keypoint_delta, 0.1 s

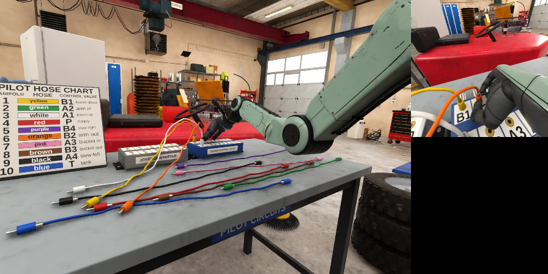R -6 187 963, -62 78 2, 4 1 100, 11, tips 22 35 129, 23 77 131, 8 53 89, -13 48 80. Camera 1100, 1 18 98, 100 -4 0

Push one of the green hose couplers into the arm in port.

R505497500501499504501499495t500500500i500500500m500500500r500500500
